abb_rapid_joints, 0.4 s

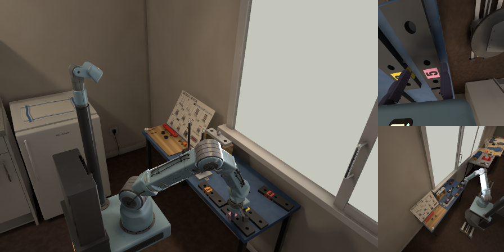R joints 48 45 28 114 -49 37 -91, 474 -216 47, 0 0 -100, -100 0 0, 64. Torso joints 447. Base. Camera -249 -862 1108, 48 72 -50, 84 -54 3
MoveAbsJ [48.3,45.1,28.3,113.8,-49.5,36.5,-91.1], vmax, fine, tool0;
g_MoveTo 63.9;
Set_torso [446.7];
Set_base [0.0,0.0,0.0];

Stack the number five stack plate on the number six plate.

MoveAbsJ [46.3,48.3,25.2,113.6,-51.2,32.4,-87.7], vmax, fine, tool0;
g_MoveTo 55.9;
Set_base [0.0,-0.2,0.0];
